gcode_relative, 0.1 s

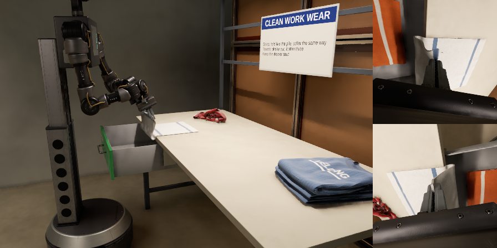R 449 -130 938, 36 7 -93, -91 -19 -37, 3. L 398 116 937, 39 2 -92, 92 6 39, 3. Base. Camera 378 -1897 1340, 15 96 -24, 99 -16 -1

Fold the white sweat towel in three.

T1 G91 G1 X9.6 Y2.1 Z-6.7 A0.0 B0.0 C0.0 S0.0
T2 G91 G1 X9.7 Y2.1 Z-7.4 A0.2 B-0.3 C0.6 S0.0
